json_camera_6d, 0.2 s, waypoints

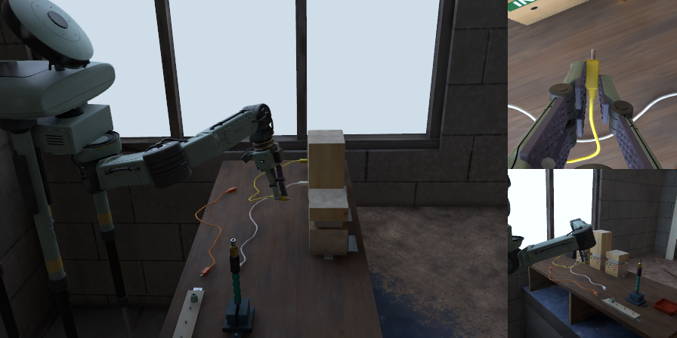R 75 73 1515, 28 92 28, -43 39 -81, 11. Base. Camera 768, -5 -91 -41
{"arm": {"position": [0.075, 0.073, 1.515], "rotation": [0.856, -0.104, -0.506, -0.435, 0.385, -0.814], "gripper": 0.011}, "base": [0.000, 0.000, 0.000]}

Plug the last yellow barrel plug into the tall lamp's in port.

{"arm": {"position": [0.090, 0.071, 1.531], "rotation": [0.909, -0.172, -0.380, -0.287, 0.404, -0.869], "gripper": 0.000}, "base": [0.000, 0.000, 0.000]}
